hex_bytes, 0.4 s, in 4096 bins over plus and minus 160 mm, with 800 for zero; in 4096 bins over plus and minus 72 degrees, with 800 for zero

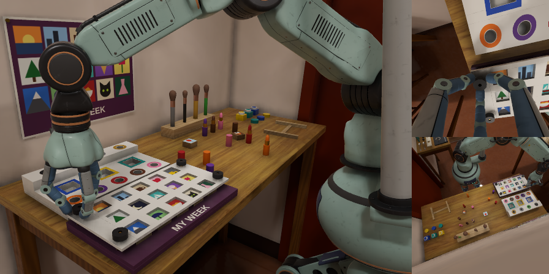R -219 313 494, -1 100 -1, 98 1 20, 25, tips 0 -20 147, 18 10 147, -18 10 147. Base. Camera 370, 1 33 94, 100 -4 0

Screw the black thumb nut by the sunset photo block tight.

8057F9808802804B7DF388008217F47C37EA8018207F37ED800800800
